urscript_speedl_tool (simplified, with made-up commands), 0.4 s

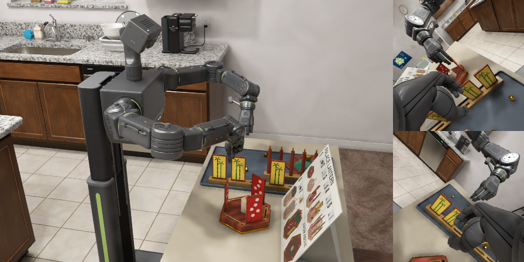R 116 785 1404, 0 100 1, 22 -1 97, 26, tips 13 20 104, 20 58 105, 5 59 105, -8 34 56, -18 33 50. L 176 786 1585, -1 100 -2, 22 2 98, 26, tips 12 -20 104, 20 -59 106, 5 -59 105, -8 -34 56, -18 -33 50. Base. Camera 979, -1 43 90, 100 2 0

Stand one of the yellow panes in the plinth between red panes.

right: speedl(in_tool([-0.001, 0.000, 0.000, 0.00, 0.00, 0.00]), a=5)
right: rq_move(171)
right: set_thumb([0.000, 0.000, 0.000])
right: set_index([0.000, 0.000, 0.000])
right: set_middle([0.000, 0.000, 0.000])
right: set_ring([0.000, 0.000, 0.000])
right: set_little([0.000, 0.000, 0.000])
left: speedl(in_tool([-0.190, -0.091, 0.037, 0.20, 0.00, 0.01]), a=5)
left: rq_move(172)
left: set_thumb([0.000, 0.000, 0.000])
left: set_index([0.000, 0.000, 0.000])
left: set_middle([0.000, 0.000, 0.000])
left: set_ring([0.000, 0.000, 0.000])
left: set_little([0.000, 0.000, 0.000])
set_base([0.000, 0.000, 0.000])
